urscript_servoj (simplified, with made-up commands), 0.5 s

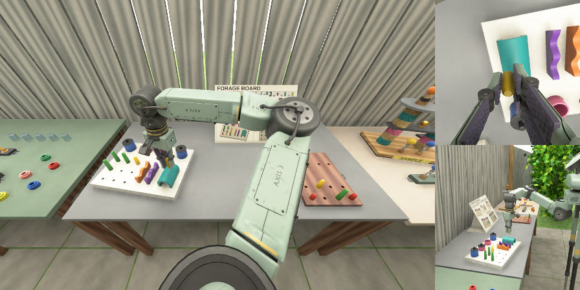R joints 35 109 -81 114 -69 91 -79, 611 184 124, -1 -1 -100, 34 94 -1, 15. Torso joints 617. Base. Head 0 42. Camera 239 0 553, 74 0 -67, 0 -100 0
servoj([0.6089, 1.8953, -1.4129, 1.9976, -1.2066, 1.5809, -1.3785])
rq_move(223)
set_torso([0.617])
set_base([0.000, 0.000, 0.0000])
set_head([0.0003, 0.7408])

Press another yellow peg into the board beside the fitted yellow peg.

servoj([0.2304, 1.8823, -1.4983, 1.7008, -1.2509, 1.6006, -1.3078])
rq_move(255)
set_base([0.000, 0.000, -0.0002])
set_head([0.0025, 0.7407])
